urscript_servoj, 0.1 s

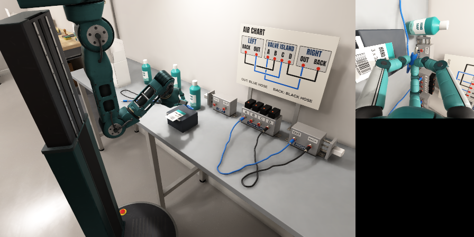R joints -22 -9 134 32 -111 19, 359 225 1006, 58 58 -57, 76 -11 65, 6, tips 0 -19 153, 6 3 148, -7 4 148. Torso joints 772. Base. Camera 288 -788 1575, 3 83 -55, 99 -8 -7
servoj([-0.3906, -0.1584, 2.3315, 0.5588, -1.9346, 0.3283])
rq_move(245)
set_thumb([0.000, -0.019, 0.153])
set_index([0.006, 0.003, 0.148])
set_middle([-0.007, 0.004, 0.148])
set_torso([0.772])
set_base([0.000, 0.000, 0.0000])

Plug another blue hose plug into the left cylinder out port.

servoj([-0.2562, -0.1517, 2.3141, 0.7085, -1.9480, 0.4871])
rq_move(224)
set_thumb([0.000, 0.011, 0.136])
set_index([-0.015, -0.009, 0.129])
set_middle([0.016, -0.009, 0.129])
set_base([0.000, 0.000, -0.0001])
